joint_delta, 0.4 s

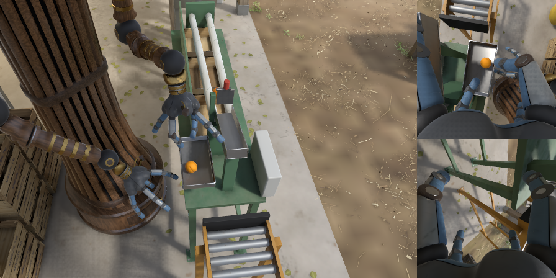R joints 86 22 -139 68 -25 -18 95, 515 -96 -13, 59 28 -75, 80 -34 50, 195, tips 0 -110 179, 109 0 179, 0 109 179, -109 0 179. L joints -4 -4 -16 115 4 -85 119, 580 30 316, 39 -23 -89, 10 -95 29, 56, tips 0 37 179, 146 0 157, 0 -38 179, -146 0 157. Torso joints 651. Camera 1063 -503 1221, -36 50 -78, 79 62 3

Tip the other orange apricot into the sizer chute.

Rt500500500i500500500m500500500r500500500 L506520513396550527377501t500500500i500500501m500501500r500500500
